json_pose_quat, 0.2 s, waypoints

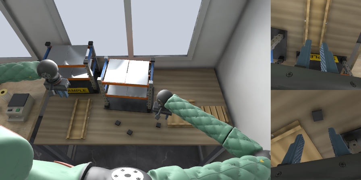R 584 -359 110, 0 0 -100, 15 99 0, 50. L 556 191 313, 0 0 -100, 1 100 0, 19. Base. Camera 51 -285 1107, 58 9 -81, 11 -99 -3
{"right": {"position": [0.584, -0.359, 0.110], "rotation": [0.001, 0.075, 0.997, -0.001], "gripper": 0.050}, "left": {"position": [0.556, 0.191, 0.313], "rotation": [0.000, 0.003, 1.000, -0.001], "gripper": 0.019}, "base": [0.000, 0.000, 0.000]}

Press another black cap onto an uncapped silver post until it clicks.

{"right": {"position": [0.573, -0.352, 0.073], "rotation": [0.002, 0.081, 0.997, 0.000]}, "left": {"rotation": [0.000, 0.003, 1.000, -0.002]}}
